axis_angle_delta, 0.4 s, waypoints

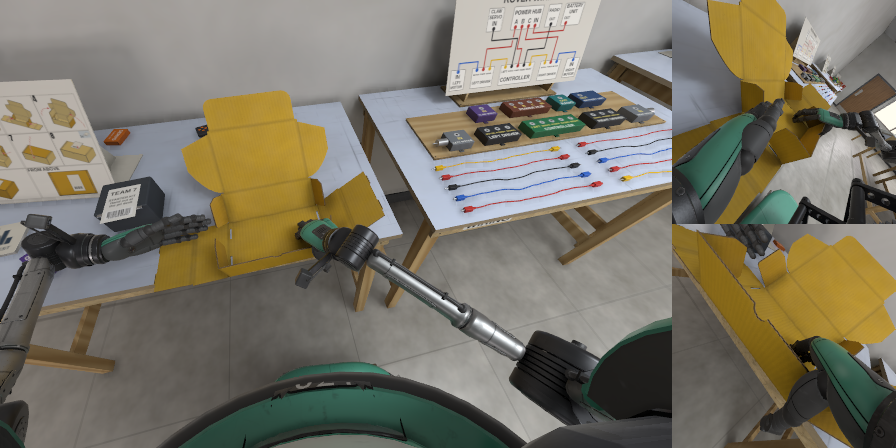R 420 20 788, 12 7 -99, 82 56 14, 96, tips 16 -8 123, 21 106 124, 4 107 125, -12 107 122, -28 104 102. L 385 299 872, -48 -84 -25, -88 47 12, 30, tips 55 -104 74, 27 -144 97, 4 -154 102, -18 -145 97, -40 -123 85. Base. Head -5 50. Camera 107 -7 1338, 58 -5 -81, -9 -100 1

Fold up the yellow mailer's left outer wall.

right position: -0.3 -0.2 -1.3; rotation: -0.49 0.87 -0.03 3.3; gripper: 8.4; thumb: 0.0 -0.1 0.0; middle: 0.0 -1.1 0.3; little: 0.0 0.0 0.0
left position: -7.0 4.2 -4.7; rotation: 0.42 -0.90 0.14 30.8; gripper: 3.0; index: 0.0 0.0 0.0; middle: 0.0 -0.1 -0.1; ring: 0.0 0.0 0.0; little: 0.0 0.0 0.1
base: 0.0 0.0 0.0
